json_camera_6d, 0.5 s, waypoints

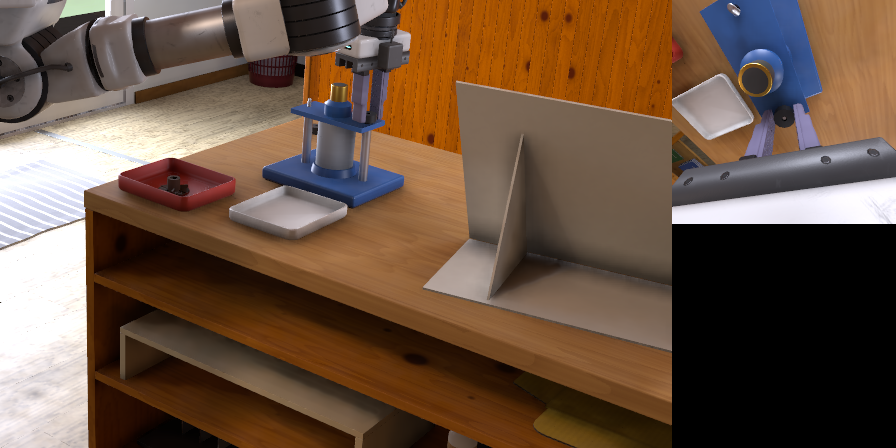R 48 -169 1691, -8 92 38, 72 -21 66, 26. Base. Camera 608, 7 -92 -38
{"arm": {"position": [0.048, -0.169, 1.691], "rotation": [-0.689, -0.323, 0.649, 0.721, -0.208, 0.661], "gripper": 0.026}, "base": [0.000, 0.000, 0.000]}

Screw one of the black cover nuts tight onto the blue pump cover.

{"arm": {"position": [0.048, -0.171, 1.690], "rotation": [-0.102, -0.387, 0.916, 0.992, 0.035, 0.125], "gripper": 0.015}, "base": [0.000, 0.000, 0.000]}
